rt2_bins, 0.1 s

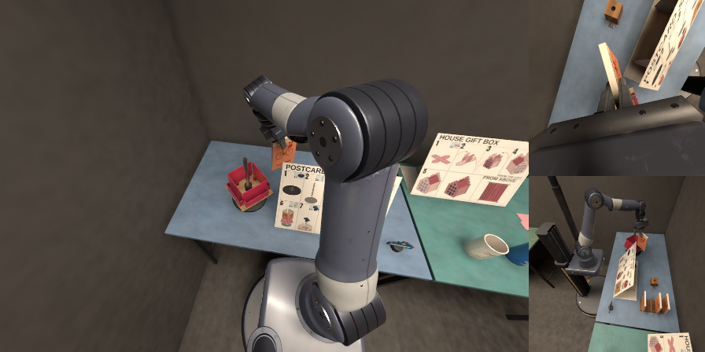R 512 184 315, 20 -32 -93, -79 -61 4, 10. Base. Head 10 53. Camera 15 167 772, 59 10 -80, 17 -99 0

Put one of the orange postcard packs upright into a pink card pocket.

0 116 142 131 127 129 131 238 128 128 128 128 128
